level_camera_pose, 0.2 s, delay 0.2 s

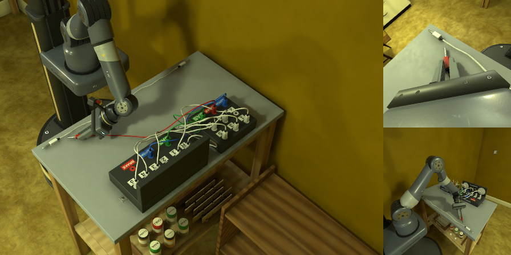R -377 1329 1112, -78 62 -11, -14 0 99, 13. Base. Camera 2144, 2 75 66, 100 -2 0
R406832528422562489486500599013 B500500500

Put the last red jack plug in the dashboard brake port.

R408821528426566490488502599000
